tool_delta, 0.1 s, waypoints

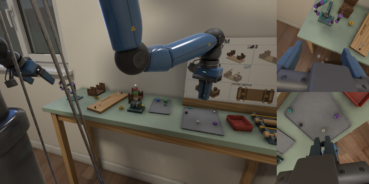R 265 248 558, 0 100 0, 65 0 -76, 12. L -447 189 637, 7 73 68, 99 0 -11, 94. Base. Camera 1197, -1 37 93, 100 2 0

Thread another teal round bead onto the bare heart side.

R492466464500500499488 L500500500500498500500 B500500500
